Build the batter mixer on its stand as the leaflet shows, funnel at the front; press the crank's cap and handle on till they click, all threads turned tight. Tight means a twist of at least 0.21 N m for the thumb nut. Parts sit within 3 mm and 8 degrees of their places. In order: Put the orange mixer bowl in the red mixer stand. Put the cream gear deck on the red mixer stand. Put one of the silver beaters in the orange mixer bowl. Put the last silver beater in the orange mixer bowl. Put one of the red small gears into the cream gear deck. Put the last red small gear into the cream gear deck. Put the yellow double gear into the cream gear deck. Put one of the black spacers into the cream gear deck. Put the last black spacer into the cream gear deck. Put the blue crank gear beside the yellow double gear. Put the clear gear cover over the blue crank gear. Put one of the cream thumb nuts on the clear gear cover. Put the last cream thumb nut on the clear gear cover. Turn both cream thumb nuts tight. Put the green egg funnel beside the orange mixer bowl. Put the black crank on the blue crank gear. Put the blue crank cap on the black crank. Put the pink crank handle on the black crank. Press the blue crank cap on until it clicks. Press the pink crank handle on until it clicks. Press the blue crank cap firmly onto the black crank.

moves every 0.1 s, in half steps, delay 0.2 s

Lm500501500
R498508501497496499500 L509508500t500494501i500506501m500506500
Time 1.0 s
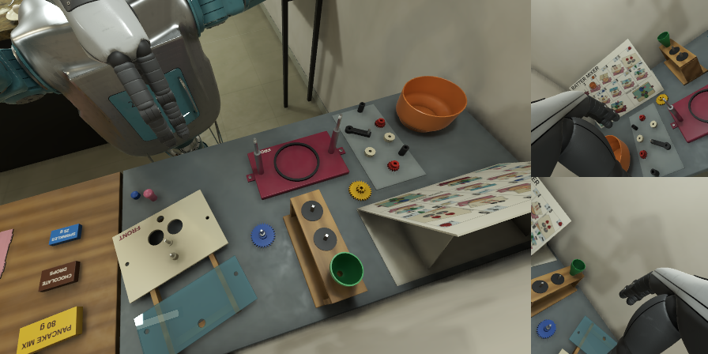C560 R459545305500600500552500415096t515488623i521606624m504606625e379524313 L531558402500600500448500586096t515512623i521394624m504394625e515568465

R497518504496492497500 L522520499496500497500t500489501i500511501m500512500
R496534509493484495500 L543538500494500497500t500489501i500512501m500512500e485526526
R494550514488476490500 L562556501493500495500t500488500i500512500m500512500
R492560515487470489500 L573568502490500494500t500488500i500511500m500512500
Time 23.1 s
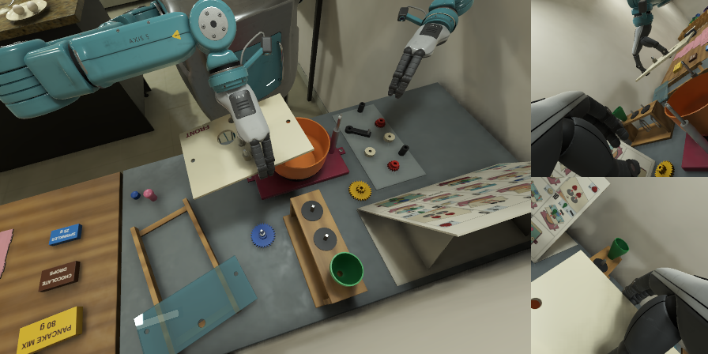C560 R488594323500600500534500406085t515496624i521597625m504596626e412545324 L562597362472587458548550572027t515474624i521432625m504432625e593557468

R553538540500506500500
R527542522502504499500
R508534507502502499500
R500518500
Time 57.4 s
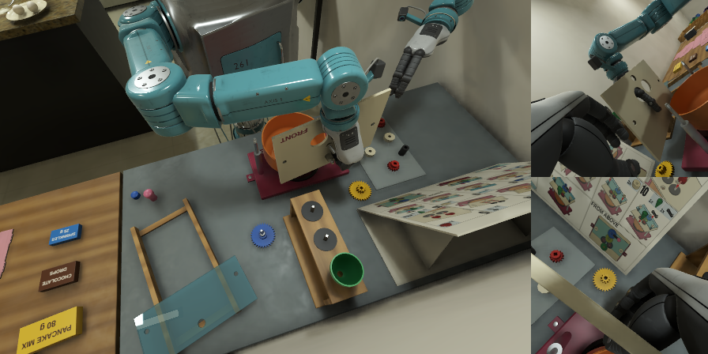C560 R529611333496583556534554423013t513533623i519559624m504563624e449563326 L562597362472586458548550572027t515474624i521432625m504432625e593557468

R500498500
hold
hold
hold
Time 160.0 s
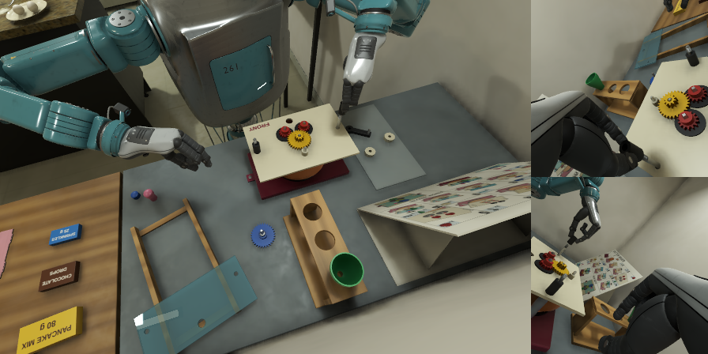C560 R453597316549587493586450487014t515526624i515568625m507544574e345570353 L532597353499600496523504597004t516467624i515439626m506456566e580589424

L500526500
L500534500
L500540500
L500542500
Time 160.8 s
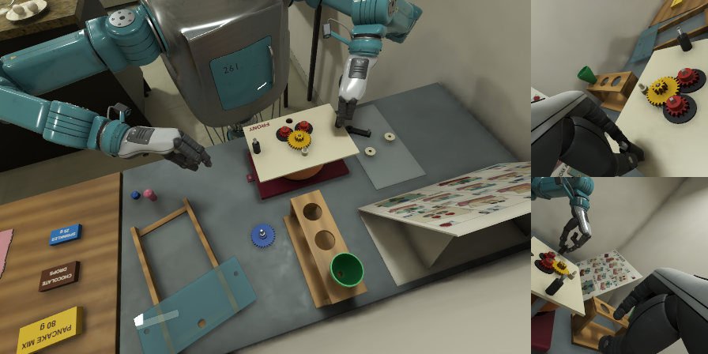C560 R453597316549587493586450487014t515526624i515568625m507544574e345570353 L532609353499600496523505597004t516467624i515438626m506456566e580596428

hold
hold
R511510492500502504500 L500502500t499498499i500503499
R524524481501506511500 Lt500501500i500501500
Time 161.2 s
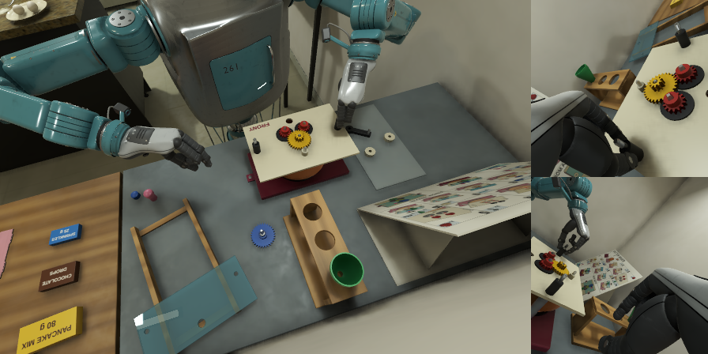C560 R453597316549587493586450487014t515526624i515568625m507544574e345570353 L532610353499600496523505597004t516467624i515438626m506456566e580596429

R539542466504512520500 Li500499500
R551552455505516527500 L500496500t500502500i500498500
R558560447507518530500 L500482500t500502500i500498500
R560562446507520530500e587520420 L502464499498502501500t500503500i500497500
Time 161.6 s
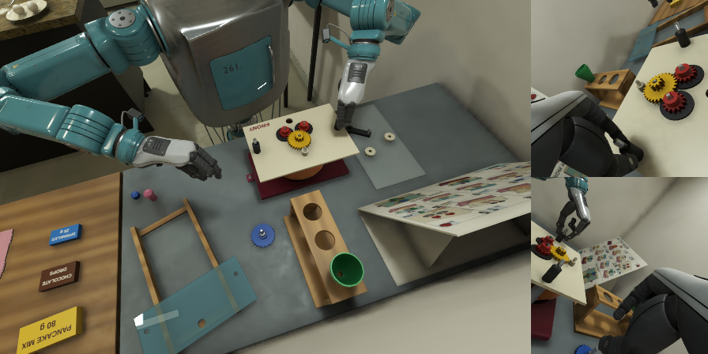C560 R460605310537593492590462479014t515526624i515568625m507544574e353573341 L532610353499600496523505597007t515468624i515437626m506456566e580596429

R560564446509520529500e589512428 L505450502492506502500t500505500i500495500m500500502
R558562447509520529500e597514435 L513446507488510504500t500505500m500500505e514478518
R555558450509518529500e598518446 L533458514480514506500m500500505
R549552456509516525500e588512458 L553476519475518509500m500500505
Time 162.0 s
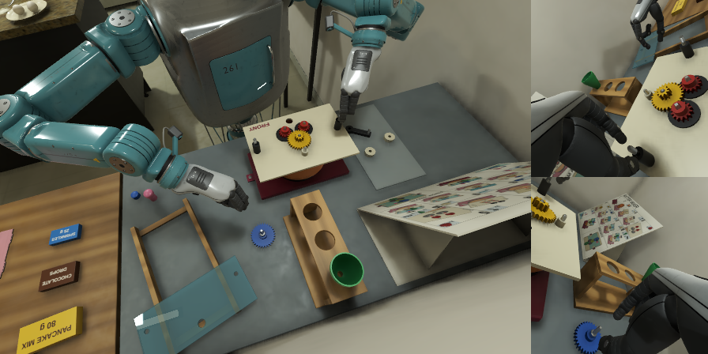C560 R471619298515599495592484465014t515526624i515568625m507544574e372577326 L533601353497600491527509596014t515473624i515432626m506456568e581592429

R535538468507512517500 L565492524475520509500m500500502
R523524479504508512500 L568496525476522510500m500500502
R510512488 L569498524474522511500
L572500525474520511500
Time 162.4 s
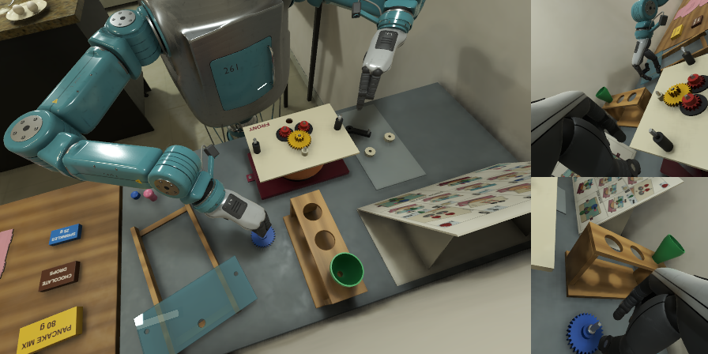C560 R479627291501600500590499456014t515526624i515568625m507544574e386579319 L546597357488596475539528588016t515475624i515431626m507457573e585594447

L567502523479518511500m500500501
L558502519481516510500
L542502512486512507500
L527502508491506505500
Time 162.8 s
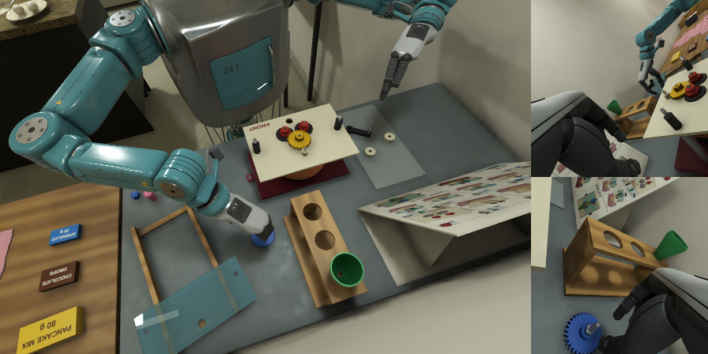C560 R479628291500600500590500456014t515526624i515568625m507544574e387579319 L559597362476589461547546576016t515475624i515431626m507457574e584597460

R500500500 L512500505
L505500502
L500500500500502500500
hold
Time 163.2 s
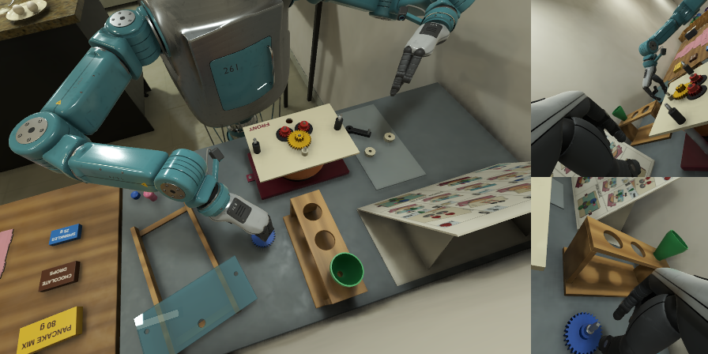C560 R479628291500600500590499456014t515526624i515568625m507544574e387579319 L563597363473587458547550573016t515475624i515431626m507457574e583598462

L500500500
R503502501
R509518504
R514534509501500502500
R513544507
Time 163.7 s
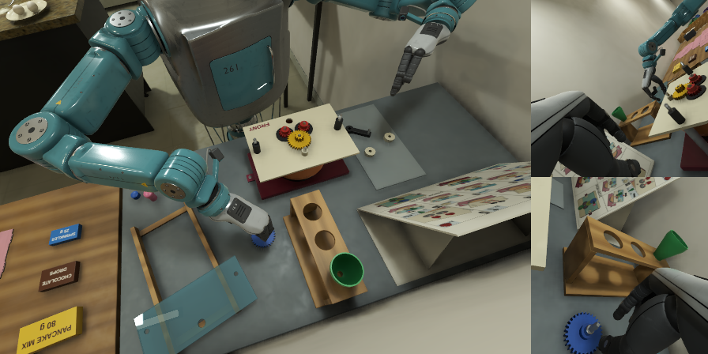C560 R480628291501600500590499456014t515526624i515568625m507544574e388580319 L563597363472587458548550572016t515475624i515431626m507457574e583599462

R506544503
R503540501
R501532502
R500518500
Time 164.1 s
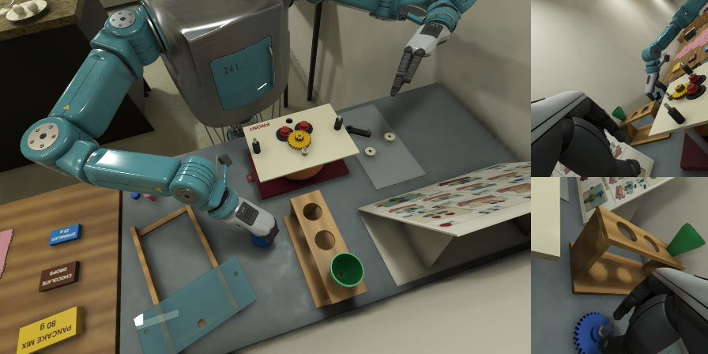C560 R482637292500600500590500456014t515526624i515568625m507544574e390584319 L563597363472587458548550572016t515475624i515431626m507457574e583599462

R500506500
hold
hold
Rt500505500i500496500
R499500498
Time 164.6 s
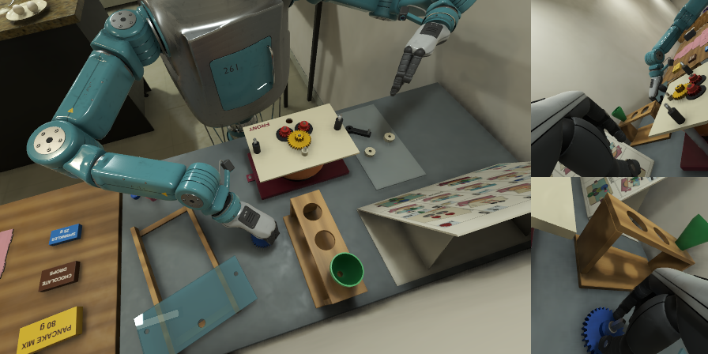C560 R482640292500600500590500456014t515526624i515568625m507544574e390585319 L563597363472587458548550572016t515475624i515431626m507457574e583599462

Rt500505500i500496500
Rt500504500i501496500
Rt500504500i501496500
R498500501t499504500i500496500
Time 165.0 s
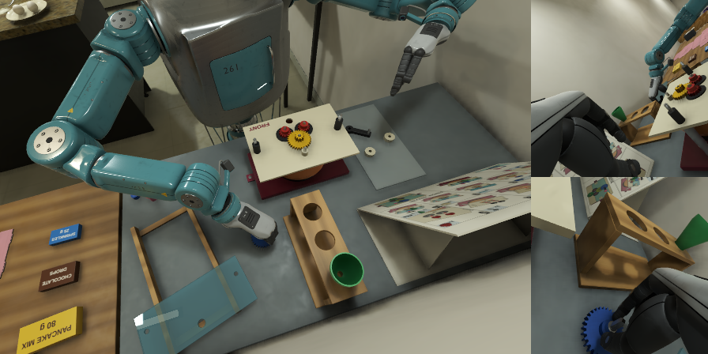C560 R482640292500600500590500456006t515532624i515563625m507544574e390585319 L563597363472587458548550572016t515475624i515431626m507457574e583599462

Rt499500500i500496500
Rt500502499i500498499
Rt501508497i501493497m500500498
Rt501510497m500500497
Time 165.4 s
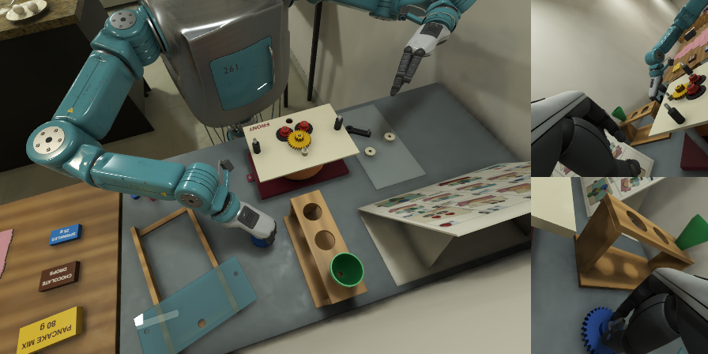C560 R481640292500600500590500456004t515533625i516560625m507544574e389585319 L563597363472587458548550572016t515475624i515431626m507457574e583599462

R500490500t501510497i501492498m500500497
R500474500t501510497i501491497m500500497
R503448501t501511497i502490497m500500497
R504426503t501512496i502489496m500500497
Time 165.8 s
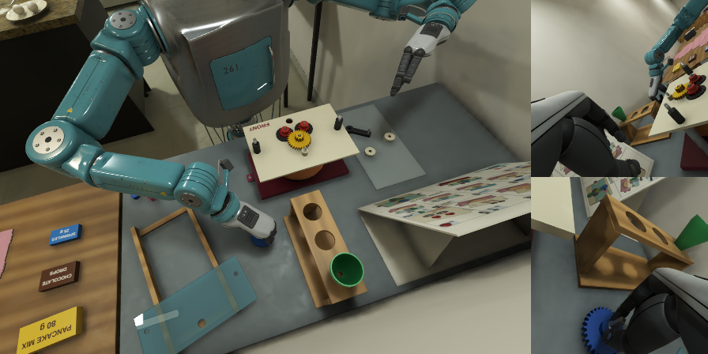C560 R481637292500600500590500456001t515535624i516559625m507544570e389584319 L563597363472587458548550572016t515475624i515431626m507457574e583599462

R507410510m500500497e504462495
R512404519e511456494
R521404532m500500497e517458493
R528414544e528462492
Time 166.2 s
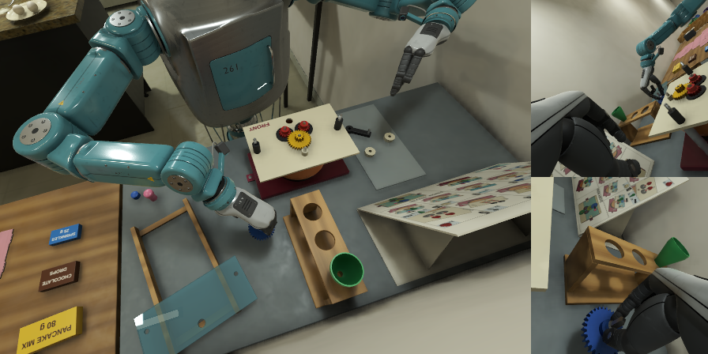C560 R483620294500600500590500456001t515536624i516559625m507544567e390577318 L563596363472587458548550572016t515475624i515431626m507457574e583598462

R536426556m500500497e536466492
R545438567e544468493
R550454578e551470493
R554466580
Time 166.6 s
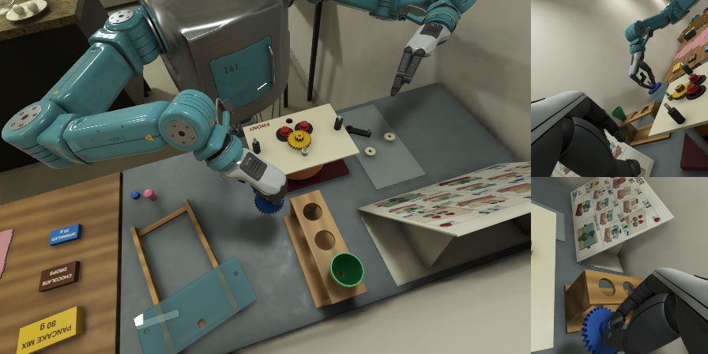C560 R490604305500600500590500456001t515536624i516559625m507544564e397569317 L563597363472587458548550572016t515475624i515431626m507457574e583598462

R556476584
R557482585
R554490580
R547500572
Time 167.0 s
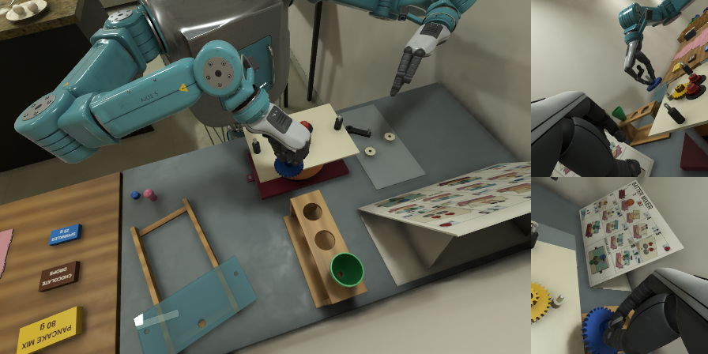C560 R503598325500600500590500456001t515536624i516559625m507544564e410564316 L563597363472587459548550572016t515475624i515431626m507457574e583598462

R534512552
R519522526502502499500
R506520508
R501512502
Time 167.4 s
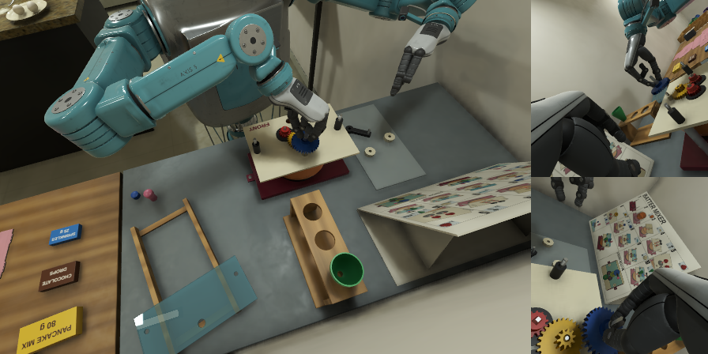C560 R509600334500600500589500455001t515536624i516559625m507544564e421564317 L563597363472587458548550572016t515475624i515431626m507457574e583598462

Re498492501
hold
hold
hold
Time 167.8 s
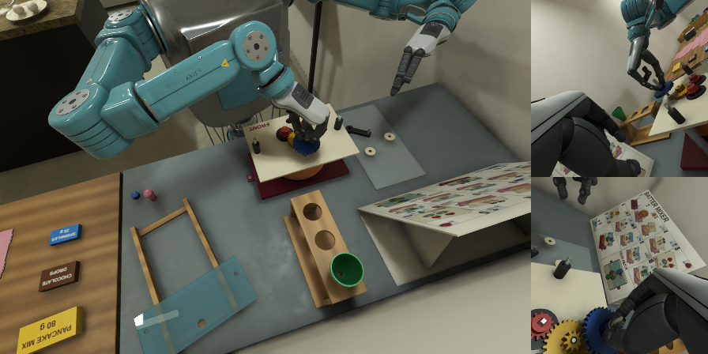C560 R510602334500600501589500455001t515536624i516559625m507544564e421564317 L563597363472587458548550572016t515475624i515431626m507457574e583598462

R498502496499502498500
R495504496498504496500
R495506496498506496500
R498506496500506496500
R499510498t502511496m500501499
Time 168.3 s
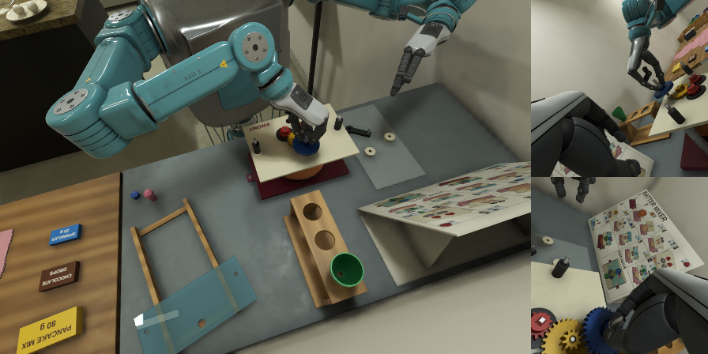C560 R509603334501600500588499453001t515536624i516559625m507544564e419564316 L563597363472587458548550572016t515475624i515431626m507457574e583598462

R498516501
R500518500
R500516500
R500510500
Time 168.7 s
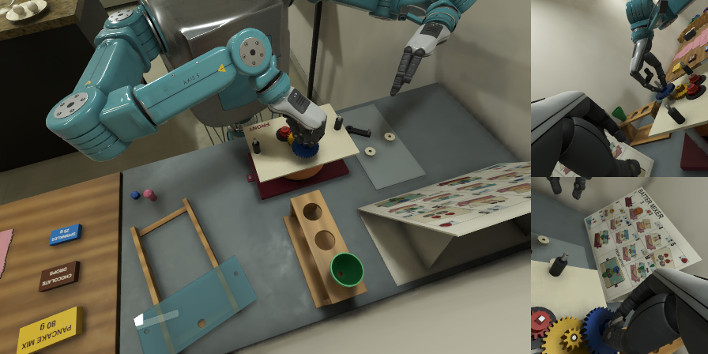C560 R509606333503600500587497451002t516536624i516559625m507545563e419566316 L563597363472587458548550572016t515475624i515431626m507457574e583598462

hold
hold
hold
R500500500t501506498i501494498
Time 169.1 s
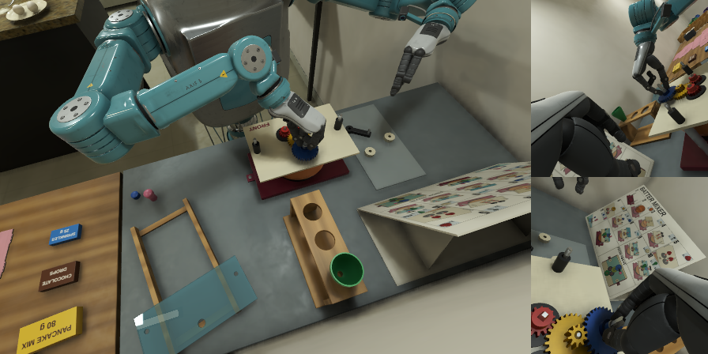C560 R509607333503600500587497451002t516535624i516559625m507545563e419567316 L563597363472587458548550572016t515475624i515431626m507457574e583598462

R500502500t500501500i500499500
Rt500499500i500501500
R500496500t500498500i500502500
R500480500t500498500i500502500
R500466500t500498500i500503500
R500462500t500496500m500500502
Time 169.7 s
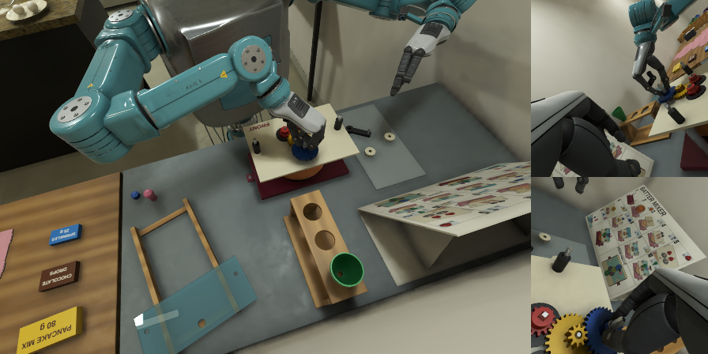C560 R509605333503600500587497451005t515533624i516562625m507545563e419567316 L563597363472587458548550572016t515475624i515431626m507457574e583598462

R500468500t500496500i499503500m500498507
R500482500t500496500m500498507
Rm500498505
R500498500i500501500m499499503
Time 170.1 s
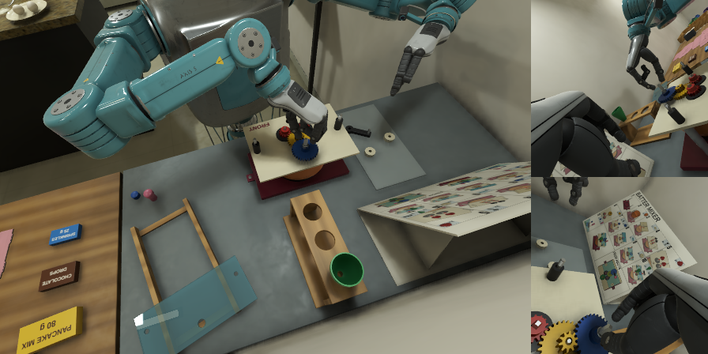C560 R509599333503600500587497451010t515529624i515565625m507544567e419563317 L563597363472587458548550572016t515475624i515431626m507457574e583598462

Rm499500502
Ri500501500m499502503
Rt500492502i499510501m500501506
Rt498472502i500532498m499513526
Rt499454494i500545491m498546541
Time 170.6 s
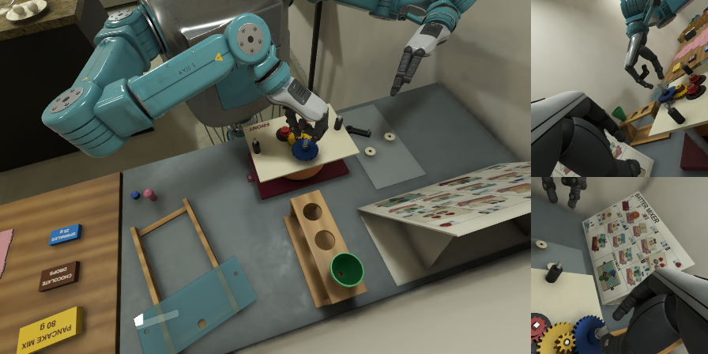C560 R509599333503600500587497451013t515527624i515567625m506543572e419563317 L563597363472587458548550572016t515475624i515431626m507457574e583598462

Rt500452486i502549482m498577530
Rt499464482i505531485m499573508
Rt498480486i504517489
Rt501492493i504506496
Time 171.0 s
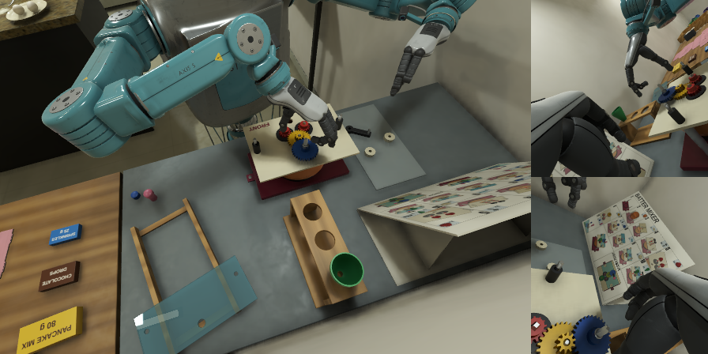C560 R509599333503600500587497451096t514478618i516620614m504602616e419563317 L563597363472587458548550572016t515475624i515431626m507457574e583598462

Rt502497496i502502498
R496502497t502502502i501497503m500498503
R488506486500502500500t501501501i500498502m500499501
R475512470501506502500t500504503i500497502m500499500
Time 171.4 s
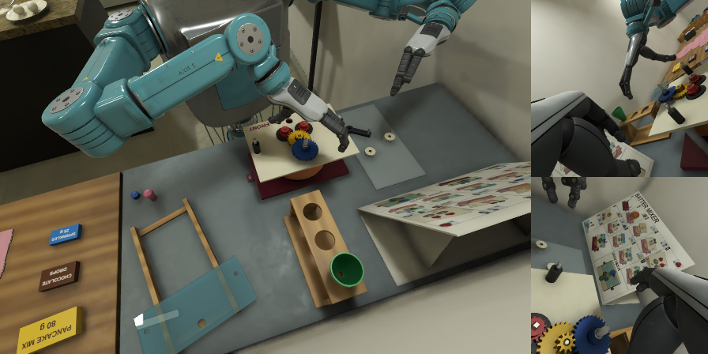C560 R509599333503600500587497451096t515464607i521629607m504630609e419563316 L563597363472587458548550572016t515475624i515431626m507457574e583598462

R460520451502510504500t500502502i500497502m500497502
R445528434502512504500t500502501i500497502m500498501
R437534425502514504500t500500501i500499501m500499501
R434534422501514506500t500501500i500499500e431514503
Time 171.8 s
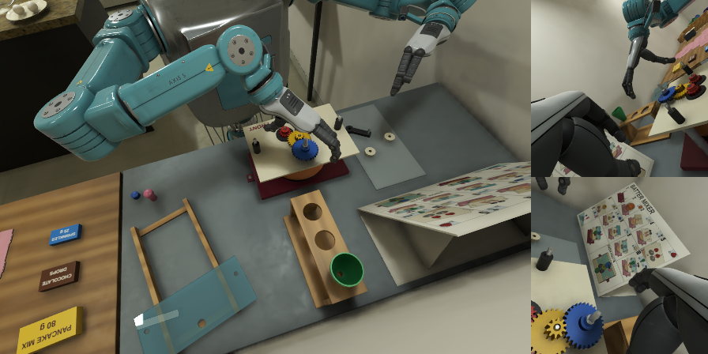C560 R503602326502600501585499447096t515468610i521626610m504627611e410567316 L563597363472587458548550572016t515475624i515431626m507457574e583598462

R436534421503514505500t500505503i500497502m500498501e433510506
R436532421502516504500t500501500i501500500m501500500
R436532421502516504500t500503502i500498501m500499500
R436532421503514505500t500505504i500496502m500498501
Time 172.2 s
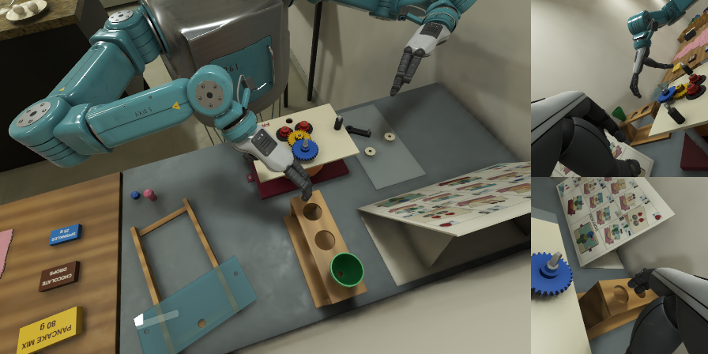C560 R487610307499600503578503437096t515471612i521623612m504625612e396570317 L563597363472587458548550572016t515475624i515431626m507457574e583599462

R436534423503514505500t500507504i500495502m500497501
R435534424502516504500t500506503i500496502m500497501
R434534422502516504500t500494496i500505498m500502500
R434532422502514504500e472504511
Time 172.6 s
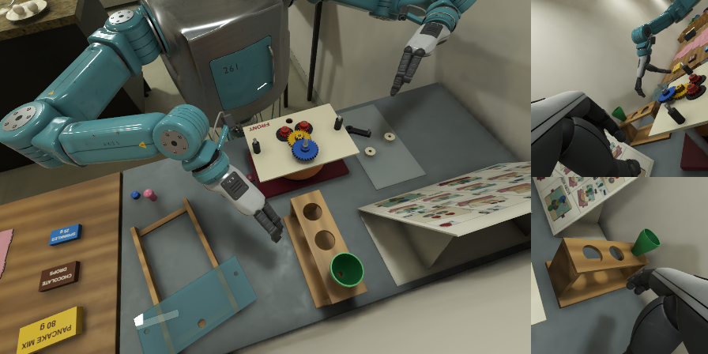C560 R475616293496600505572506430096t515476615i521619614m504623613e386573319 L563597363472587458548550572016t515475624i515431626m507457574e583599462

R436532421502514504500
R436532421502516504500
R436534421504516503500
R436534423504514503500t500499500
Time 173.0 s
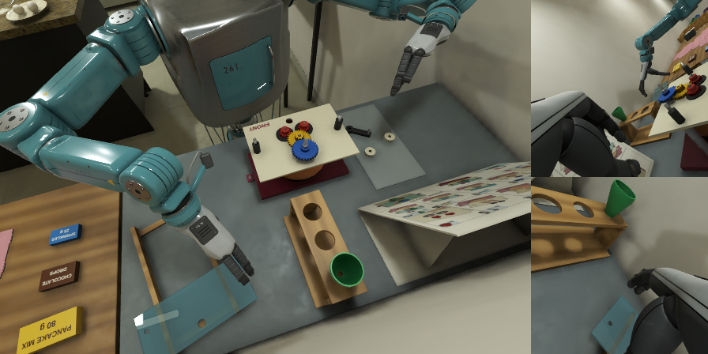C560 R461623276494600507563509423096t515469611i521624612m504625613e381575321 L563597363472587458548550572016t515475624i515431626m507457574e583598462

R441530427502512504500
R448526437502512504500
R462518454501510502500
R475512470501506502500
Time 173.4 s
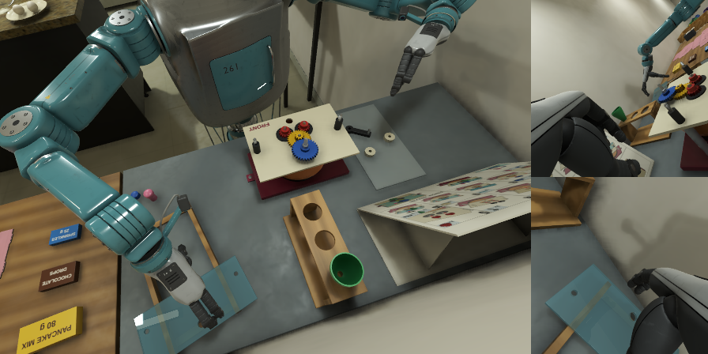C560 R446631259493599511554513417096t515469611i521624612m504625613e382578321 L563597363472587458548550572016t515475624i515431626m507457574e583598462

R488506486
R495502496
hold
R500500500
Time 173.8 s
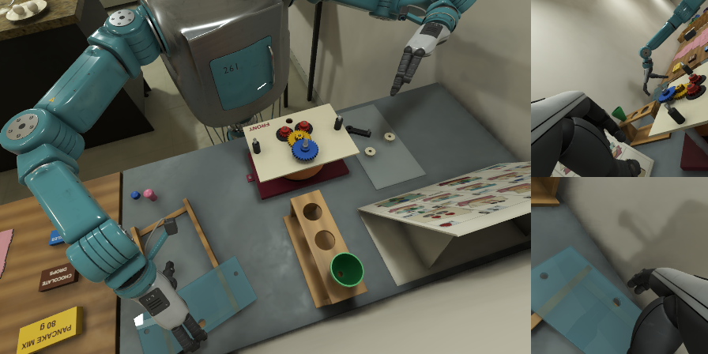C560 R443632255493599512552514416096t515468611i521624612m504625613e383578321 L563597363472587458548550572016t515475624i515431626m507457574e583598462

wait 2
Lt500501500i500499500m500500501
Lt500509502i501489502m499499510
Lt500522502i503477502m498485535
Lt500530500i506470499m497457547
Lt500528497i506475496m500443537
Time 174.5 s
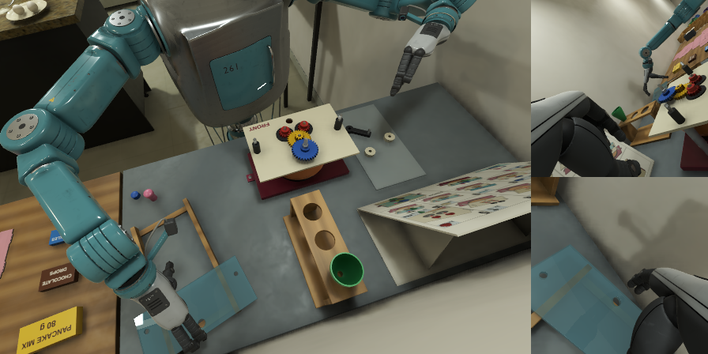C560 R443632255492599512552514416096t515468611i521624612m504625613e383578321 L563597363472587458548550572025t515480626i516424627m506457581e583598462

Li505486497m502458515
Lm502476501
Lm501490499
hold
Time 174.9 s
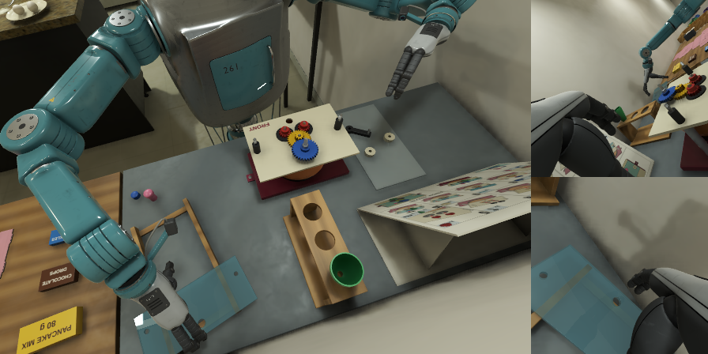C560 R443632255492599512552514416096t515468611i521624612m504625613e383578321 L563597363472587458548550572096t515511624i523395625m506402626e583598462

R500502500 Lt500494501i501506501m500503500
R504514498 Lt500488501i500512501m500510500
R508528494e512504496 Lt500485501i500515501m500512500
R508538494 Lt500487500i500512500m500512500
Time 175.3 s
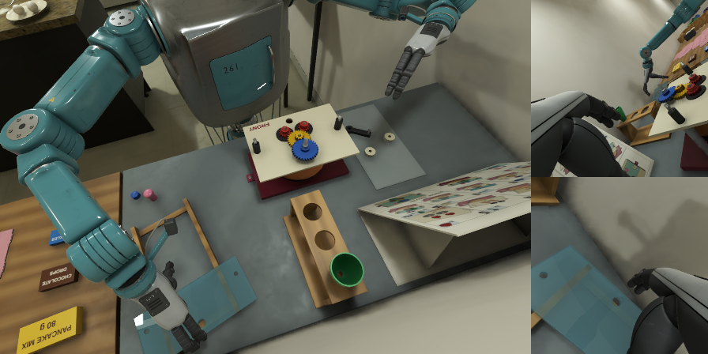C560 R443633255493599512552514416096t515468611i521624612m504625613e383579321 L563597363472587458548550572095t515508624i524399625m506397625e583598462

R505538497 Lt500488500i500512500m500512500
R501532502 Lt500487500i500512500m500512500
R498524505 Lt500494500i500510500m501512500
R498514505 Lt500496500i500505500m501505500
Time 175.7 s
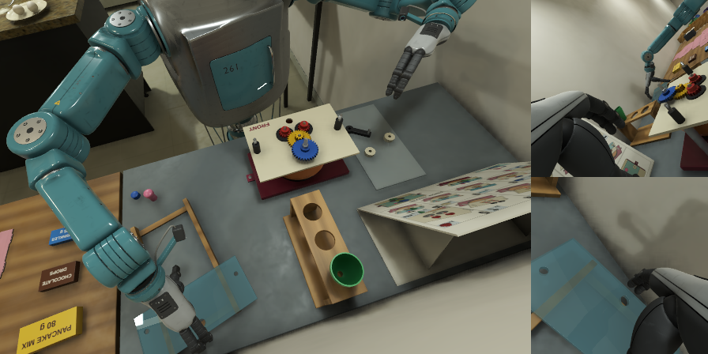C560 R444640254492599512552514416096t515468611i521624612m504625613e385581320 L563597363472587458548550572062t515491624i524416625m506413625e583599462

Lt500497500i500502500m500505500
R498502501 Lt500497500
Lt500499500i500502500
Lt501491499i500506499m500505499
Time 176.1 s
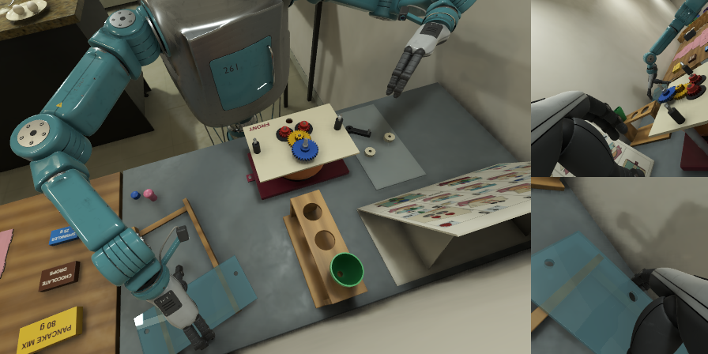C560 R444643255493599512552514416096t515468611i521625611m504625613e384582320 L563597363472587458548550572047t515485624i524423625m506422625e583599462

Lt500499500i501500500m501500500
Rt502501502 Li500498500m500499500
Rt504508506
Rt505516510
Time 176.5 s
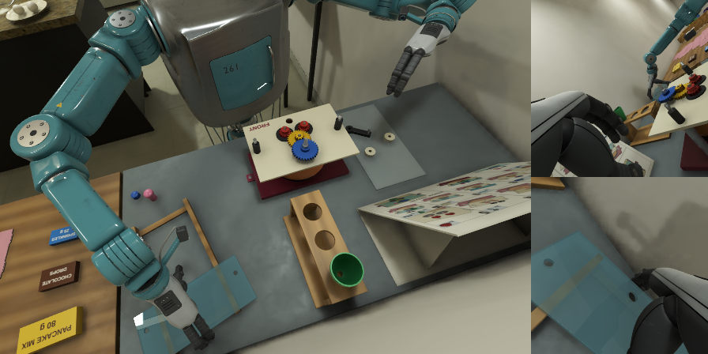C560 R444643255492599512552514416096t516469613i521625611m504625613e384582320 L563597363472587458548550572043t515482624i524424625m507424625e583599462

Rt505516509
Rt501511506
Rt495506502
hold
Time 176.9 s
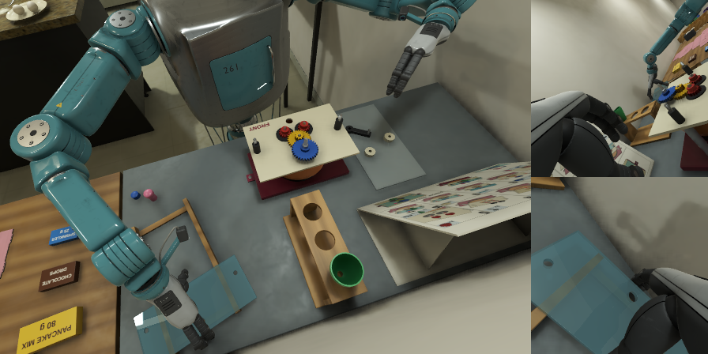C560 R444643255492599512552514416096t520486623i521625611m504625613e384582320 L563597363472587458548550572044t515483624i524424625m506424625e583599462

Rt496501500
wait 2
Rt498505501
Rt497515503
Rt496524504
